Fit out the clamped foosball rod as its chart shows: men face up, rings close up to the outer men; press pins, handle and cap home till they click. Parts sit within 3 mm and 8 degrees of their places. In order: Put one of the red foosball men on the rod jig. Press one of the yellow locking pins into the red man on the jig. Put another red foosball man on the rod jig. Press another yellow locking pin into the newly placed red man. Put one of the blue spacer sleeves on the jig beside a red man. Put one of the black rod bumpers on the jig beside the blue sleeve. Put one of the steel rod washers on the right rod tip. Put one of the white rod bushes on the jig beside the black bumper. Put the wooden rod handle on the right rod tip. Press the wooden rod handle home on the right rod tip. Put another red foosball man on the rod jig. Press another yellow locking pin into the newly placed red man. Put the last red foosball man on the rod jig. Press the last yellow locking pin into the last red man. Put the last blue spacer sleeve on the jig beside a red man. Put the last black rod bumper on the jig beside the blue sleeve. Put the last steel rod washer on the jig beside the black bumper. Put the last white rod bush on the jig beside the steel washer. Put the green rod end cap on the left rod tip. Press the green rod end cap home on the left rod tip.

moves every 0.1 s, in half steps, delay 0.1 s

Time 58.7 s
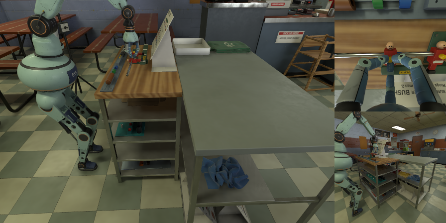C534 R443600558497600501546500589007t500488646i511506646m491505646e380478552

hold
Rt500504498i494496497m506497497
Rt500501500i499500500m501500500
Rt500498500i502501500m498501500
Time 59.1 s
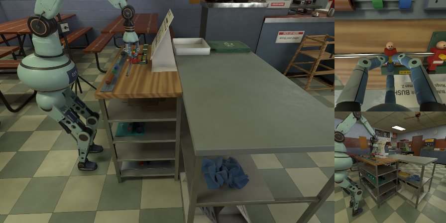C534 R443600558498600501546500589008t500488646i511506646m491506646e380478552

Rt500497500i503502500m498502500
hold
hold
Rt500499500m498501500
Rm497501500
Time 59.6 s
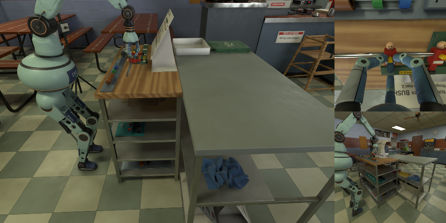C534 R443600558497600501546500589014t500485646i514508646m488508646e380478552

R500498500t500499500
R500494500
R500488500501500498500
R499486502500500496500
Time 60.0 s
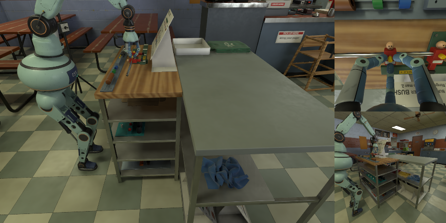C534 R443598558498600501546500589016t500484646i514508646m486508646e379478552

R497488501498500495500t500505500i496498500m504497500
R500492500
R500496500i496498500
R500498500t500505500i496498500m504498500
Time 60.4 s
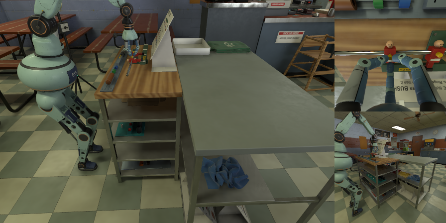C534 R443597558500600500546500589009t500488646i511507647m489506647e377476552

Ri496498500m504498500
R500502500t500505500i496497500m504498500
R500506500t500505500i496497500m505497500
R500510500i496497500
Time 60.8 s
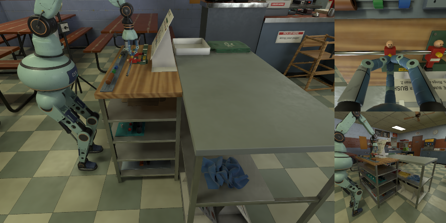C534 R443597558500600500546500589001t500492647i508505647m492505647e377476552

R500512500t500504498i495497497m506497497
R500516500t500507496i491494494m509494494
R500520500i490494494m510494494
R500522500t500508496m510494494
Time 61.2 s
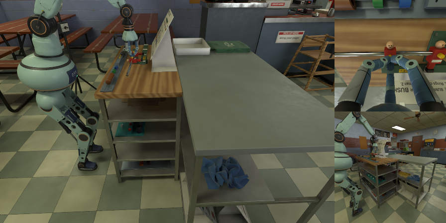C534 R443599558500600500546500589000t500493647i507504647m494504647e378477552

R502522501t500509496i489493494m511493494
R502518501t500510496i488493493m512492493
R502520501t500510495i487492492m513492492
hold
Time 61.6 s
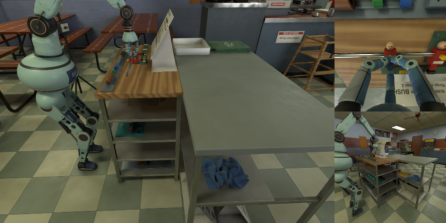C534 R443600558501600500546500589000t500494647i507504647m494504647e379478552

hold
R502512501t500508496i489493493m511493493
R502504501t500501498i496498496m503497496
R502500501t500493500i505502499m495502499
R502498501t500490500i507504500m492504500
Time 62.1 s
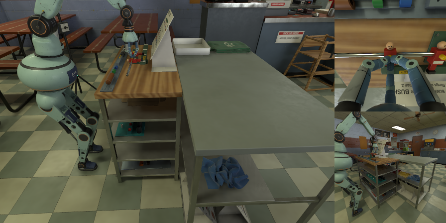C534 R443600558500600500546500589000t500492646i507504646m493504646e379477552

Ri507504501
hold
R500504500
R500510500
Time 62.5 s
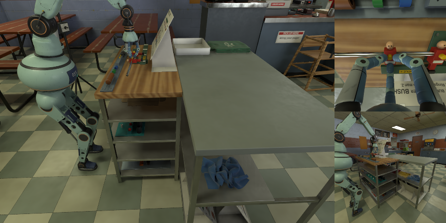C534 R443600558500600500546500589016t500484647i514508647m486508647e379477552

R500512500
R500510500
R498506499
hold
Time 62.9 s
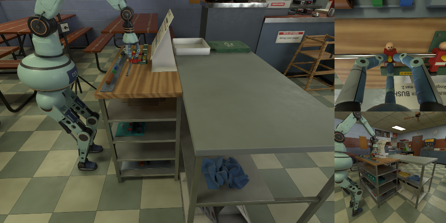C534 R443602558500600500546500589016t500483647i514508647m486508647e380478553

hold
Rt500505500i495497500m505498500
hold
Rt500505500m505497500
Rt500500499i499500500m505497500
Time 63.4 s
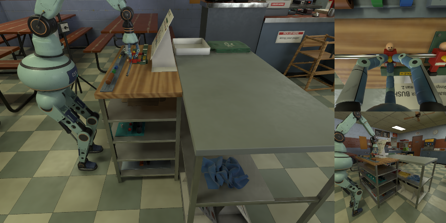C534 R443601558500600500546500589010t500486647i511507647m489507647e380478553

Rt500503498i497498498m503498498
Rt500506497i492495496m506496496
Rt500510496i488493493m509494493
Rt500510496i487493493m510494494
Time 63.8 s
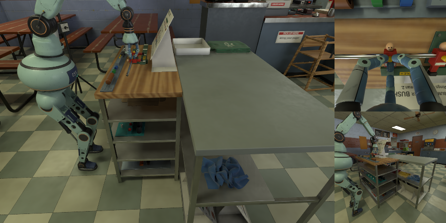C534 R443602558500600500546500589007t500487646i510506647m491506646e380478553

Ri488493493m510494494
R502498501
R502494501
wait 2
R500496500
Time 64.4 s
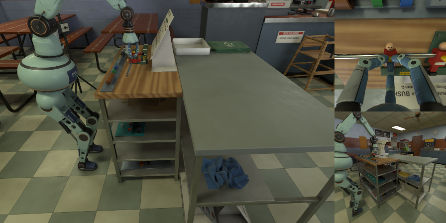C534 R443601558500600500546500589007t500487647i510506647m492505646e380478553

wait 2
R500498500t500507496i492494495m507496496
R500500500t500502499i497498499m502499499
R500498500t500499500i501501500m499501500
R500490500t500497500i503502500m497502500
R500476500t500495500i504503500m495503500
R493464502500504500500t500497500i503502500
